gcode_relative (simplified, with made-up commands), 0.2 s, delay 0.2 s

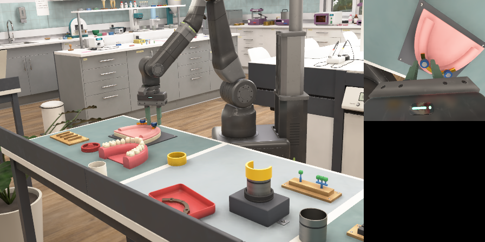R 406 79 61, 0 0 -100, 97 -23 0, 32. Base. Camera 228 1702 515, 4 -96 -27, -100 -3 -5

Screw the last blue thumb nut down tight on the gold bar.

G91 G1 X0.1 Y0.3 Z0.2 A0.1 B-0.4 C25.8 S32.3
